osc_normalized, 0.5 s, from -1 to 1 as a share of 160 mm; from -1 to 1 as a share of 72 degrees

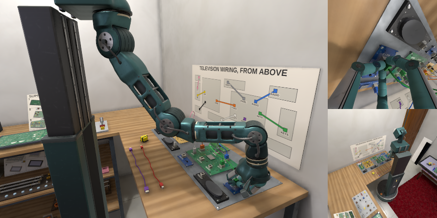R 518 -165 833, -7 51 -86, -28 81 51, 7, tips 0 -1 147, 15 9 152, -15 9 150. Base. Camera 201 -666 1294, 10 95 -28, 99 -12 -5

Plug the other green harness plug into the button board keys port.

[-0.001, -0.028, 0.087, 0.003, -0.003, 0.001, 0.59, 0.000, -0.111, 0.020, 0.047, 0.028, 0.005, -0.061, 0.035, 0.014, 0.000, 0.000, 0.000]
